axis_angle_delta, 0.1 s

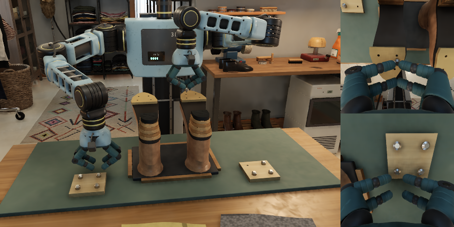R 558 -252 919, 0 0 -100, 0 -100 0, 18, tips 18 -17 109, 19 17 109, -19 17 109, -19 -17 109. L 412 24 1099, 0 0 -100, 1 -100 0, 4, tips 19 9 109, 19 -11 109, -19 -6 107, -19 6 107. Base. Camera 1311 -145 1383, -92 12 -37, 13 99 0

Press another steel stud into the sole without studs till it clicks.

right position: 0.0 0.1 -0.1; rotation: -0.31 -0.94 0.10 0.1; gripper: 1.8; thumb: 0.0 0.0 0.0; index: 0.0 0.0 0.0; middle: 0.0 0.0 0.0; ring: 0.0 0.0 0.0
left position: 0.0 0.0 0.0; gripper: 0.0; thumb: 0.0 -0.5 -0.4; index: 0.0 0.9 -0.6; middle: 0.0 0.4 -0.3; ring: 0.0 -0.4 -0.3
base: 0.0 0.0 0.0
